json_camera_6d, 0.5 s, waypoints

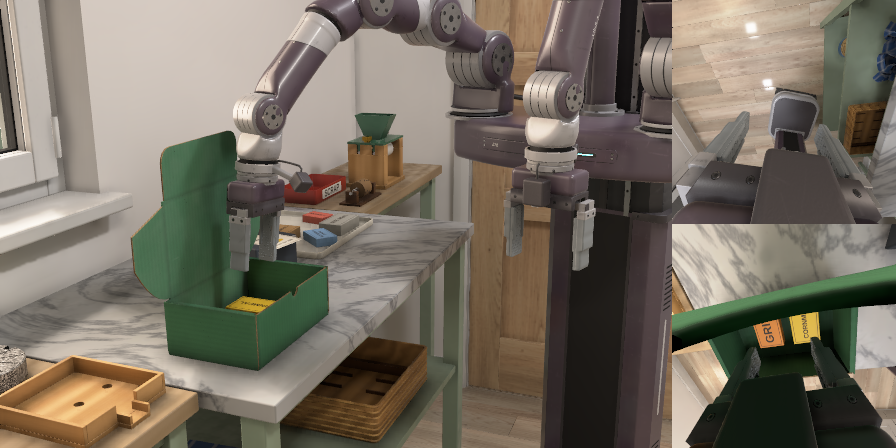R -129 53 1278, -6 98 19, 44 -15 89, 73. L 300 42 1159, 3 96 26, -73 -16 66, 94. Base. Camera 503, -2 -97 -26
{"right": {"position": [-0.129, 0.053, 1.278], "rotation": [-0.898, -0.135, 0.418, 0.435, -0.145, 0.888], "gripper": 0.073}, "left": {"position": [0.300, 0.042, 1.159], "rotation": [-0.679, 0.211, -0.703, -0.734, -0.159, 0.660], "gripper": 0.094}, "base": [0.000, 0.000, 0.000]}

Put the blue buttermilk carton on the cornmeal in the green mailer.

{"right": {"position": [-0.028, 0.006, 1.433], "rotation": [-0.776, -0.163, 0.610, 0.631, -0.157, 0.760], "gripper": 0.073}, "left": {"position": [0.300, 0.041, 1.159], "rotation": [-0.679, 0.208, -0.704, -0.734, -0.159, 0.660], "gripper": 0.094}, "base": [0.000, 0.000, 0.000]}
